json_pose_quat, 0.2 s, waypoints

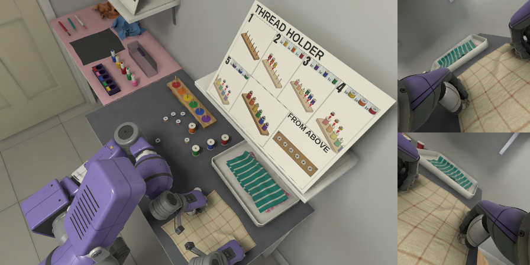R 487 -251 13, 2 0 -100, 100 -6 2, 10, tips 16 35 122, 21 58 123, 4 62 124, -13 60 122. L 499 -66 13, 3 0 -100, -100 5 -3, 5, tips 16 -40 122, 21 -58 123, 4 -63 124, -13 -59 122. Base. Camera 274 -368 1081, 34 45 -83, 79 -61 0
{"right": {"position": [0.487, -0.251, 0.013], "rotation": [0.008, 0.726, 0.687, 0.009], "gripper": 0.010, "thumb": [0.016, 0.035, 0.122], "index": [0.021, 0.058, 0.123], "middle": [0.004, 0.062, 0.124], "ring": [-0.013, 0.060, 0.122]}, "left": {"position": [0.499, -0.066, 0.013], "rotation": [0.010, -0.687, 0.726, -0.013], "gripper": 0.005, "thumb": [0.016, -0.040, 0.122], "index": [0.021, -0.058, 0.123], "middle": [0.004, -0.063, 0.124], "ring": [-0.013, -0.059, 0.122]}, "base": [0.000, 0.000, 0.000]}

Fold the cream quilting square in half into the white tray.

{"right": {"position": [0.488, -0.251, 0.012], "rotation": [0.010, 0.726, 0.687, 0.010], "gripper": 0.000, "thumb": [0.017, 0.047, 0.118], "index": [0.021, 0.054, 0.122], "middle": [0.004, 0.060, 0.123]}, "left": {"position": [0.499, -0.066, 0.012], "rotation": [0.010, -0.687, 0.726, -0.012], "gripper": 0.006, "thumb": [0.015, -0.040, 0.123], "index": [0.021, -0.058, 0.125], "middle": [0.004, -0.062, 0.124], "ring": [-0.013, -0.058, 0.122]}}
